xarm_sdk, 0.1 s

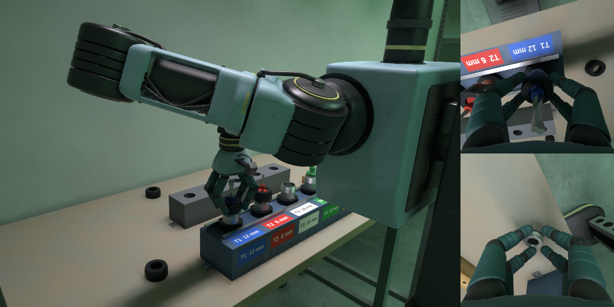R 260 -486 44, 0 0 -100, -86 51 0, 12, tips 20 -14 130, 19 14 130, -19 13 130, -19 -9 128. L 332 121 140, 0 0 -100, 23 97 0, 33, tips 19 25 131, 19 -25 131, -19 -25 131, -19 25 131. Base. Camera -195 601 490, 71 -64 -31, -66 -75 2
right.set_servo_cartesian([259.5, -486.4, 44.1, -179.8, 0.1, -120.8])
right.set_gripper_position(90)
right.move_thumb(19.9, -13.8, 130.0)
right.move_index(18.6, 14.2, 130.1)
right.move_middle(-18.6, 13.3, 130.2)
right.move_ring(-18.6, -9.1, 128.3)
left.set_servo_cartesian([331.8, 120.9, 140.1, 180.0, 0.0, 166.4])
left.set_gripper_position(253)
left.move_thumb(18.7, 24.7, 130.6)
left.move_index(18.6, -24.8, 130.7)
left.move_middle(-18.6, -25.4, 130.8)
left.move_ring(-18.6, 25.4, 130.8)
base.move(0.0, 0.0, 0.0)

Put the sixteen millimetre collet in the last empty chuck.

right.set_servo_cartesian([258.5, -486.8, 40.9, -180.1, 0.0, -120.8])
right.set_gripper_position(99)
right.move_thumb(18.8, -14.6, 130.5)
right.move_index(18.6, 14.7, 130.1)
right.move_middle(-18.6, 14.1, 130.2)
right.move_ring(-18.6, -14.4, 130.3)
left.set_servo_cartesian([331.9, 120.5, 139.7, 180.0, -0.1, 169.1])
left.set_gripper_position(111)
left.move_thumb(18.7, 4.7, 123.6)
left.move_index(18.6, 7.2, 116.7)
left.move_middle(-18.6, 7.6, 116.8)
left.move_ring(-18.6, -7.6, 116.8)
base.move(0.0, -0.1, 0.0)
